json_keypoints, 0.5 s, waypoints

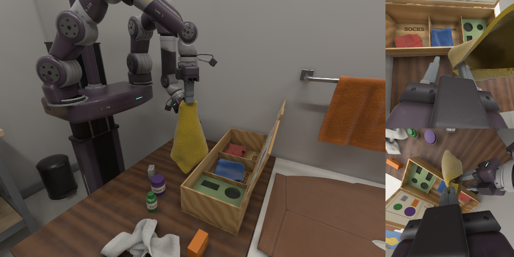R 443 46 349, 1 0 -100, -73 69 0, 4. L 425 117 226, 65 -13 -75, -19 -98 0, 49. Base. Camera 793 -530 532, -46 79 -41, 87 50 -1
{"right": {"points": [442.3, 45.5, 469.4, 451.7, 37.5, 349.5, 434.3, 53.9, 349.4]}, "left": {"points": [346.3, 133.0, 315.3, 418.1, 83.7, 225.9, 431.4, 151.0, 225.8]}, "base": [0.0, 0.0, 0.000]}

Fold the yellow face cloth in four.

{"right": {"points": [442.2, 45.4, 469.5, 450.6, 38.4, 349.6, 435.2, 53.0, 349.5]}, "left": {"points": [348.7, 132.2, 308.6, 421.9, 82.7, 220.3, 435.2, 150.5, 220.4]}, "base": [-0.1, 0.1, 0.000]}
